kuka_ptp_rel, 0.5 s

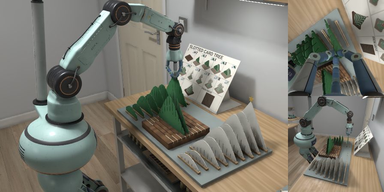R joints -5 35 75 -1 62 65, 577 47 178, 0 0 -100, 50 -87 0, 7, tips 0 -11 147, 10 6 147, -10 6 147. Torso joints 268. Base. Camera -307 -1213 797, 43 79 -43, 86 -50 -5

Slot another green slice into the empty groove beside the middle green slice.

PTP_REL {A1 -0.04, A2 -0.33, A3 -0.24, A4 -0.01, A5 0.57, A6 0.04}
GRIP(11.1)
SET_thumb({thumb_x 0.0, thumb_y 19.9, thumb_z -13.0})
SET_index({index_x -25.1, index_y -14.7, index_z -21.2})
SET_middle({middle_x 24.0, middle_y -13.4, middle_z -19.6})
